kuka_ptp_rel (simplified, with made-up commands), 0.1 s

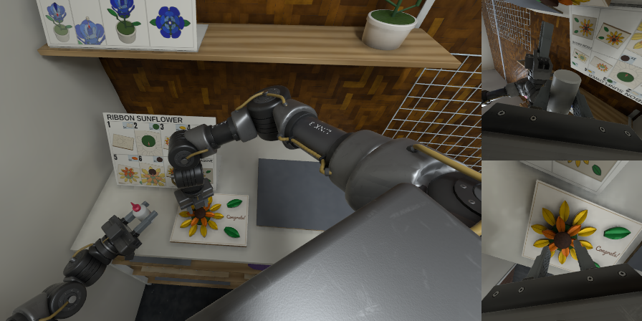R joints 73 10 -104 85 -69 -18 -16, 489 -75 89, 5 2 -100, 0 -100 -2, 45. L joints 39 35 -94 79 29 36 -125, 507 65 170, 32 -94 14, 95 33 0, 36. Torso joints 865. Base. Head -29 51. Camera 117 -36 775, 54 -31 -78, -49 -87 0

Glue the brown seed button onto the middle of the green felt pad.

R: PTP_REL {A1 1.38, A2 2.21, A3 0.55, A4 4.76, A5 0.85, A6 -2.20, A7 -1.35}
L: PTP_REL {A1 0.00, A2 0.02, A3 0.00, A4 -0.03, A5 0.04, A6 0.06, A7 0.06}
L: GRIP(27.0)
